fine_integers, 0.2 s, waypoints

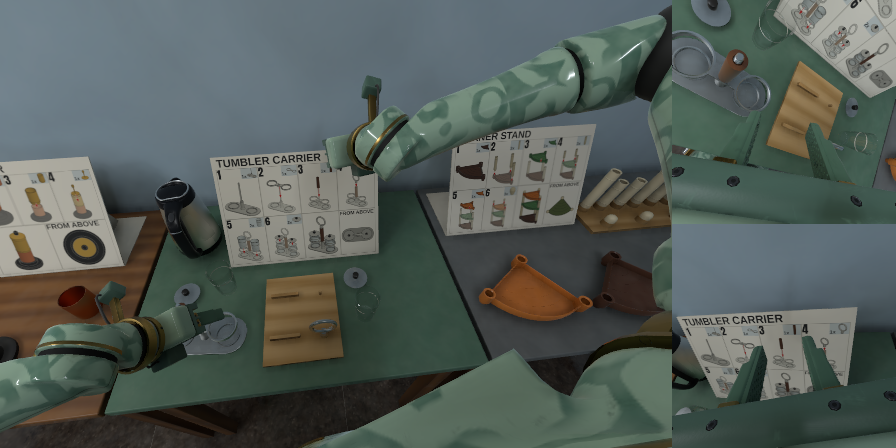R 548 -225 1142, 83 -5 -55, -5 -100 0, 40. L 392 112 961, 42 -40 -81, -8 -91 41, 50. Base. Camera 110 -30 1465, 61 -25 -75, -38 -92 0
54801,-22512,114237,27452,-688,14688,4009,39248,11209,96063,26458,244,6082,5045,0,0,0

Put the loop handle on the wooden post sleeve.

54811,-22521,114237,27456,-686,14694,4009,38319,8013,95554,26897,3680,4643,5045,6,-20,-1
